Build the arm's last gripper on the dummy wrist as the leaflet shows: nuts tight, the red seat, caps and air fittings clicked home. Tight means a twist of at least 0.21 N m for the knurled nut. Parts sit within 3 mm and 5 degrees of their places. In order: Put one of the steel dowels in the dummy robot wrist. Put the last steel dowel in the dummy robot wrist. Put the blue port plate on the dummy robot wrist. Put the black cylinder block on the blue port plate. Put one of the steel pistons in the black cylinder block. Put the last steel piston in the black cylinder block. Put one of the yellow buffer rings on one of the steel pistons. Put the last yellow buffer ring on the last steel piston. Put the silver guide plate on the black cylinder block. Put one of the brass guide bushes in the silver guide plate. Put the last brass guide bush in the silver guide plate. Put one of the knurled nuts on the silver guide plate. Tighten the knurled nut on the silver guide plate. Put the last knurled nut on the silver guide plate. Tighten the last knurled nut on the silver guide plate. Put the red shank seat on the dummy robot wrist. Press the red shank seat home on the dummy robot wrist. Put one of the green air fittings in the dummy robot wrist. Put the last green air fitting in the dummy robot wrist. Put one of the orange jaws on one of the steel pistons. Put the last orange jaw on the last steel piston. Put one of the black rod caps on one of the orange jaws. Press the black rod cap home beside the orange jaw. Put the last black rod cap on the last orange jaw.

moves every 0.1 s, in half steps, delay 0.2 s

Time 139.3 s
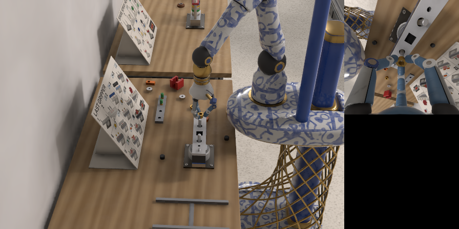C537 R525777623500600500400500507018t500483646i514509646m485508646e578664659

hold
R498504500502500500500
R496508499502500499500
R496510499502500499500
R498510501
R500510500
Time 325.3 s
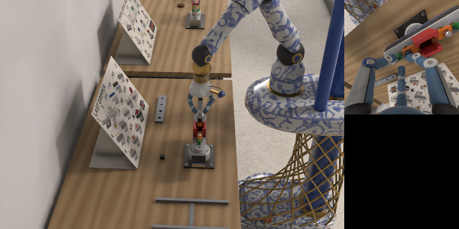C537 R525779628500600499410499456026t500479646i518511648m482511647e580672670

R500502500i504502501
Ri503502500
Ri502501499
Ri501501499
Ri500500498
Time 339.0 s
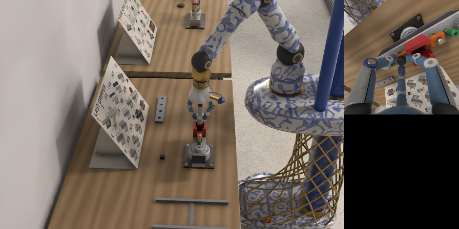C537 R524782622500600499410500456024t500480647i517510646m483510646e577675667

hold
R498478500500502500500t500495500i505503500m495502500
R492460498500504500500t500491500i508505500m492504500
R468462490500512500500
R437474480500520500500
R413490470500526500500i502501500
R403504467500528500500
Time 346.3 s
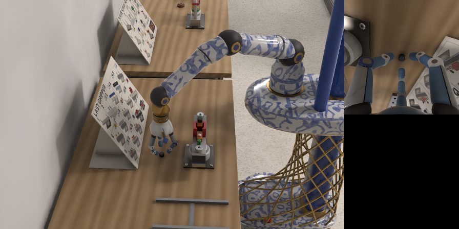C537 R487812611500600500405500532037t500474647i523513647m476514646e550713648

R501522504t500509497i488493495m511493496
R500514502t500502499i498499499m501499499
R500510500t500505498i493496497m506496497
Rt500496502i506504503m496503503
Rt500496502
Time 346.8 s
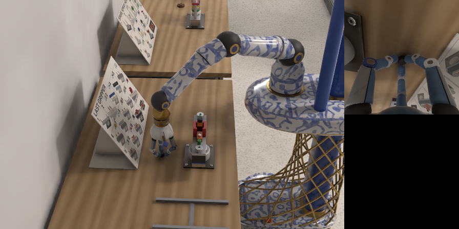C537 R487817613500600500405500533020t500481645i514508644m484509644e549715649

Ri507504503m495503503
Ri503502501m498501501
Rt500503500i498499500m503498500
Rt500505500i495497500m505497500
Rt500505500m505497500
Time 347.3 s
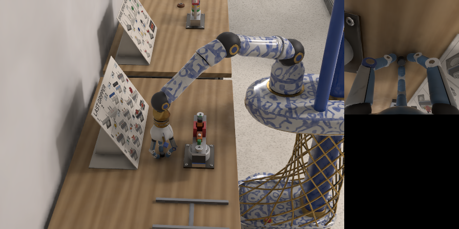C537 R487818613500600500405500533029t500478647i520511647m481511647e549716648

Rt500505500i495497500m505497500
Rt500505500i495497500m505497500
Rt500501500i495497500m501499499
Rt500504498i495497497m507496496
Rt500512494i486492491m516491490
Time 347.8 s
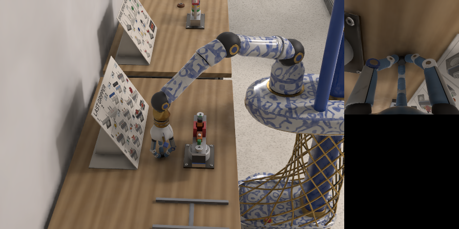C537 R487818613500600500405500533017t500484647i514508647m486508648e549716648

Rt500515492i483490488m519489488
Ri484490490m518490490
Rm517490490
hold
hold
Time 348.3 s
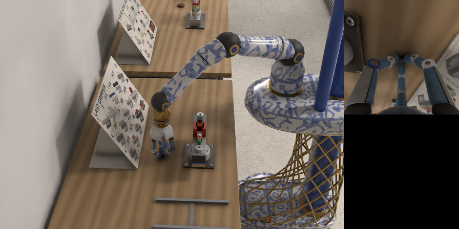C537 R487818613500600500405500533014t500485646i513508646m487507646e549716648

R500478500
R500456500
R502434500
R504420501500502500500
R513406497500508500500t500515492i483489489m518489489
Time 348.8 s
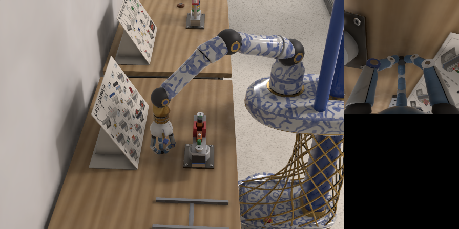C537 R487812613499600500405499532014t500485646i513508646m487508646e550713649

R527400490500514498500t500516491i481488487m520488487
R546404483500516498500t500518490i479487485m522487485
R561416478500514498500t500519489i478486484m523486484
R577428472500514498500t500519490
R586440468500516498500i478486485m523486485
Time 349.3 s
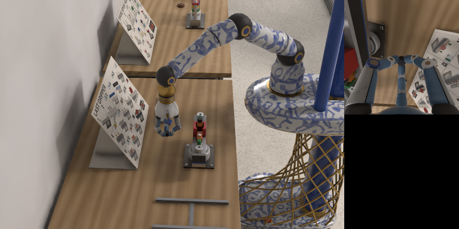C537 R494788610499600500409499541014t500485646i513508646m487507646e558698651

R591450467500516498500
R589460467500514498500
R577478472500512498500
R562496476500510498500
R536514487t500517491i481487487m520488487
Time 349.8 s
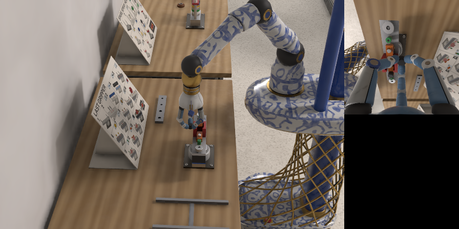C537 R517774602499600500415499553013t500485646i513508646m487507646e575683651

R514524495t500514493i485490490m516490490
R502518500
Rm516490491
Ri484489490
hold
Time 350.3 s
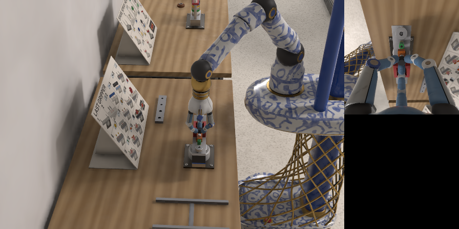C537 R523777599500600500417500556014t500485646i513508646m487507646e579681650

hold
R500502500
R500504500499500498500
R500508502
R498510501
R500510502
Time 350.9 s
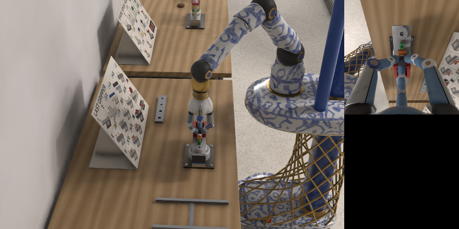C537 R523778599501600500417501556014t500485646i513508646m487507647e578681650

R500508502
R500508500
R500508500
R500510500
R500510500
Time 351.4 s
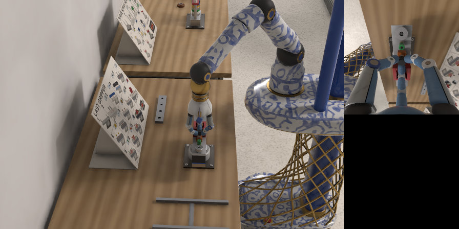C537 R523780600501600499417501556014t500485646i513508646m487507647e577682649

R500508500
R500508500
R500508502
Rt500516492i482488489m518488489
R500506500t500517491i480486487m520487487
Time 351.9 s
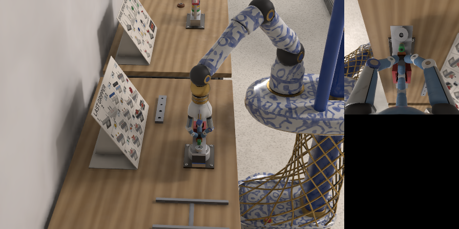C537 R523782600501600499417501556014t500485646i513508646m487507647e577683649

Rt500519489i478485485m522486485
hold
R500508500i478486485
R500512500
R500514500
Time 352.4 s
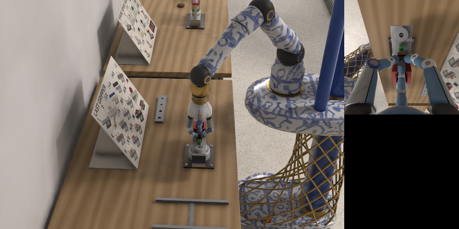C537 R523783600501600499417501556013t500485646i513507646m488507646e577683649

R500518500
R500520500
R500522500t500518490i477487485m523487484
hold
R500522500
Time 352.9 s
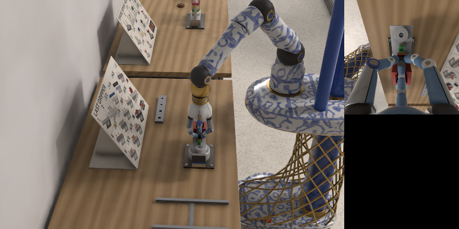C537 R523783600501600499417501556013t500485646i513507646m488507646e576683648

R500518500
R500514500
R500508500
R500504500
R500502500
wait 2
R500498500
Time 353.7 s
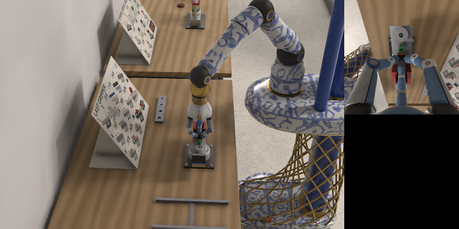C537 R523783600501600499417501556013t500485646i513507645m488507645e576683648

R500492500
R500492500t500516492i480489487m520488487
Rt500513494i483490490m516490491
R500504500
R500510500m517490490
R500508500
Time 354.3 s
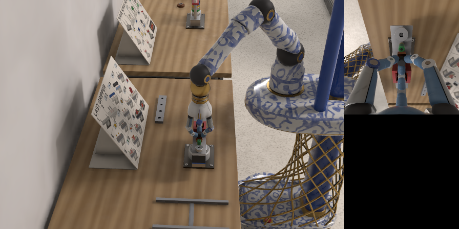C537 R523782600501600499417501556014t500485646i513507646m487507646e577683649

Rt500514493i482490489m518489489
Rt500516492i480488487m521488487
Rt500518491i478487485m523487485
R500500500t500519490i477487484m524486484
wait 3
Rt500516492i480488487m520488487
R500502500t500507497i491495496m509495496
R500504500t500499500i500500501m500500501
Rt500499500i501501500m499500500
Rt500498499i501501499m499501499
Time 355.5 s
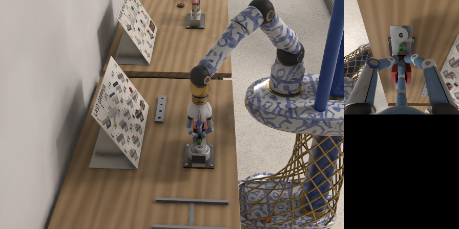C537 R523783600501600499417501556014t500485646i513507646m488507646e576683648

Ri501501499m498501499
Rt500498500i502501500m498501500
R502502500i502501500m497501501
Rm497502501
hold
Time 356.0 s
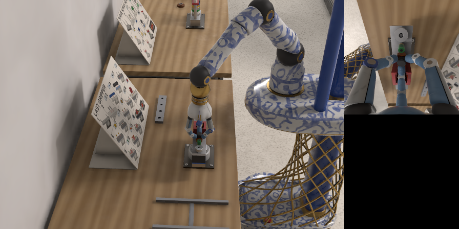C537 R523783600501600499417501556019t500482646i516509646m486508645e576683648

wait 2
R500484502t500495500i504502500m492504502
R500468500t500489500i509505500m484508502
R503450497t500489500i510506501m487507501
R506440491t500492500m493504500
R512432485
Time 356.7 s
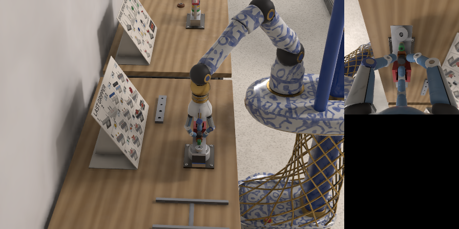C537 R523780600501600499417501556032t500476646i520511646m478512647e577682649

R516430479m501500500
R516438479
R513450483
R510462486
R507474489
